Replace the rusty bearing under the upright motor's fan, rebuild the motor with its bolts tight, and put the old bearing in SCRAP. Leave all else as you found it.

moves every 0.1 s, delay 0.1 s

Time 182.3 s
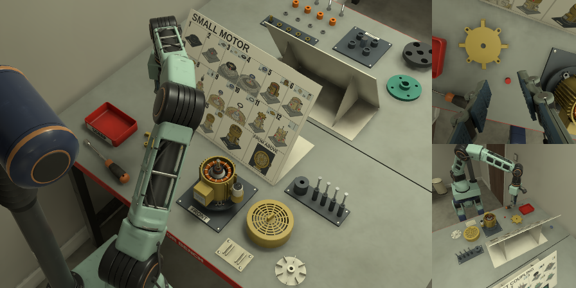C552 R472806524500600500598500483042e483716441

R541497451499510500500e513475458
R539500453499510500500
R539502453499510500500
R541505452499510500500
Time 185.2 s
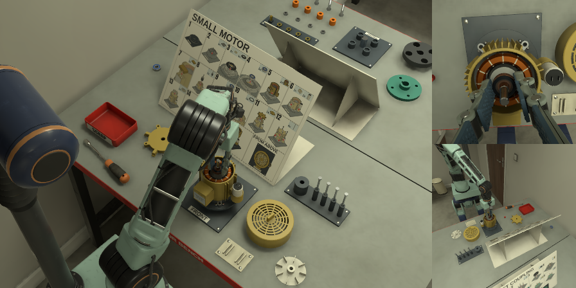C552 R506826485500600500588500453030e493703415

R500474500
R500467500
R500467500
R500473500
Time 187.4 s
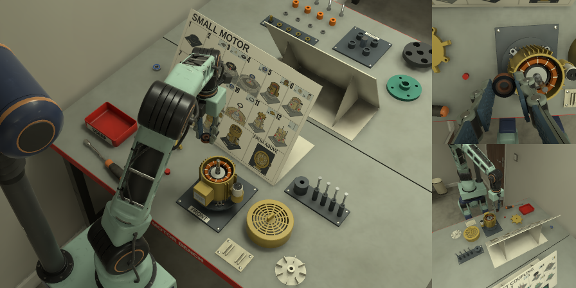C552 R495808503499600500588501453030e477698428

B511536500
B511537500
B511538500
B512538500
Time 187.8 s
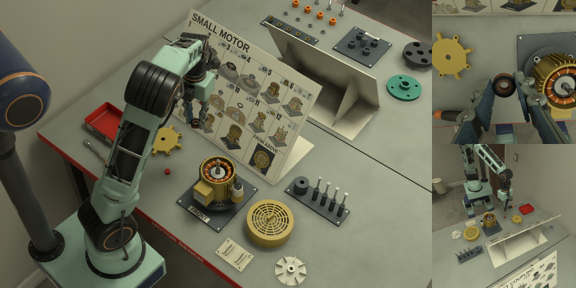C552 R488808516499600500588501453030e471698439

B512539499
B512539499
B511538500
B511537500
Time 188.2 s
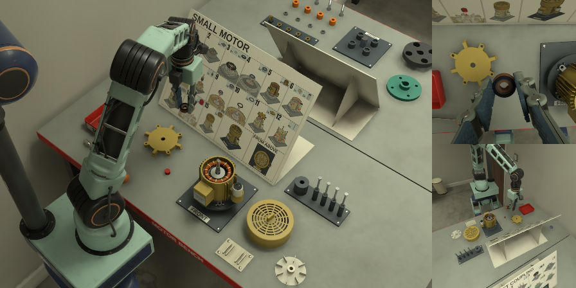C552 R480808531499600500588501453030e462698454

B511536500
B511535500
B510533500
B509532500
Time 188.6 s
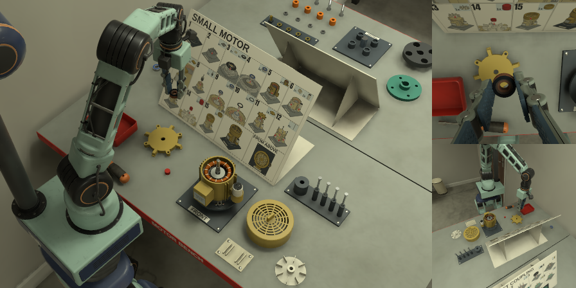C552 R472809546500600500588500453030e454698468

B508529500
B508526500
B507523500
B506520500
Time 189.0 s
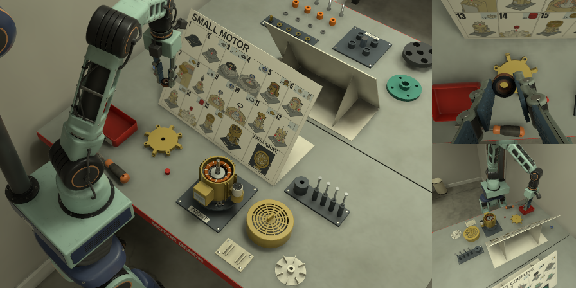C552 R465808557500600500588500453030e447698480

B505516500
B504513500
B503509500
B502506500
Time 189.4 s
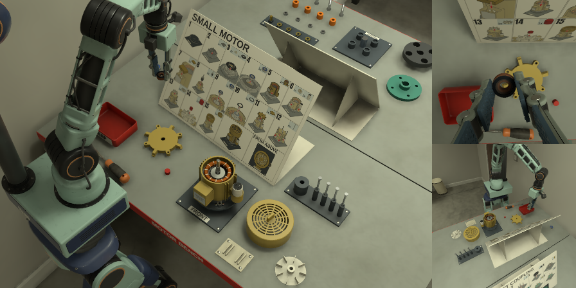C552 R461809564500600500588500453030e443698486

hold
hold
R498501499
R487506498500502500500
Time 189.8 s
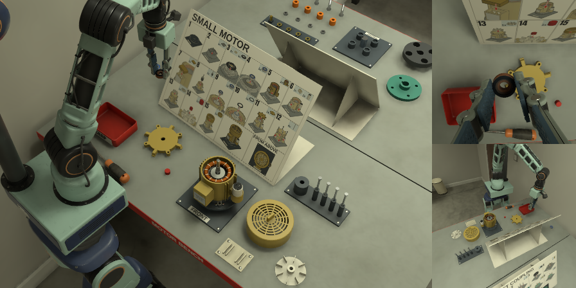C552 R461808565500600500588500453030e443698488

R473512497500503500500
R459518495500505500500
R451521493500506500500
R447523492500507500500
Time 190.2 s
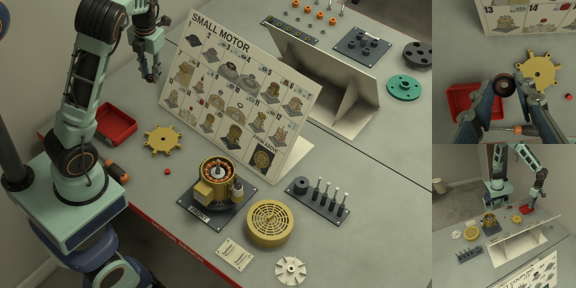C552 R447815563500600500585500448030e437697489

R447524492500507501500
R449526492501507501500
R450530493501506501500
R458538494500505501500
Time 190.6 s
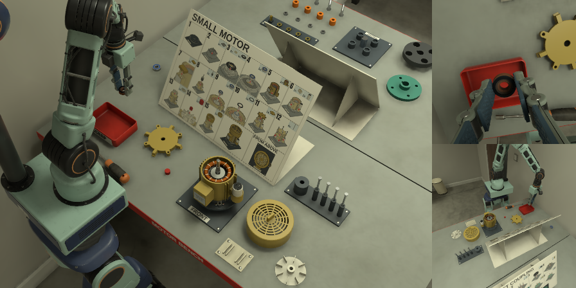C552 R427824560500600500580500440030e433697493

R470544496500504501500
R483541497
R492534498500501500500
R498518500
